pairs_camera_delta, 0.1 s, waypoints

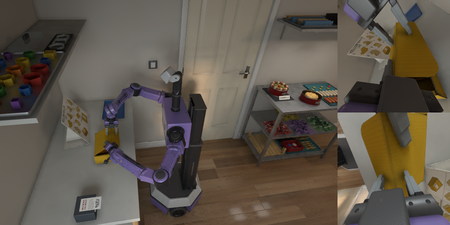R -427 148 1577, -14 80 58, -96 4 -28, 56. L -440 219 1514, -54 -28 80, 53 62 58, 12. Base. Camera 2019, 4 -80 -60

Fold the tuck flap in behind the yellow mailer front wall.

R: position x=-5 y=+12 z=+8 rotation rx=-3.7 ry=-8.4 rz=+11.0 grip=-10 | L: position x=+1 y=-1 z=+1 rotation rx=+0.5 ry=-0.8 rz=+0.6 grip=-12 | base forward=+0 left=+0 turn_left=+0.0
